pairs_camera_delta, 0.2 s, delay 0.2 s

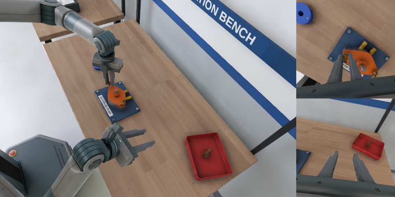R -5 148 779, 62 -3 78, 57 70 -43, 46. L -192 -81 1037, -8 57 82, 96 27 -9, 17. Camera 910, 8 -57 -82

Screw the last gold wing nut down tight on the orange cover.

R: position x=+0 y=+0 z=+0 | L: position x=+3 y=+0 z=+5 rotation rx=+0.1 ry=+0.2 rz=-0.2 grip=-17
